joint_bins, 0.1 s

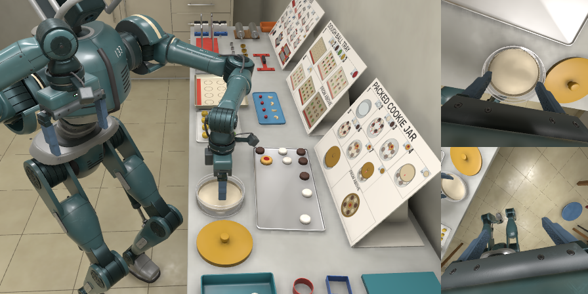R joints 127 57 -87 116 -55 110 -114, 324 -230 330, 0 0 -100, 0 -100 0, 110. L joints 80 23 -83 91 -100 94 -74, 475 67 68, 0 1 -100, 63 -78 -1, 91. Torso joints 337. Base. Camera 963 -610 821, -47 65 -60, 80 60 1

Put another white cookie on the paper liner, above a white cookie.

128 128 128 128 128 128 128 255 132 128 130 118 130 130 116 119 128 128 128 128
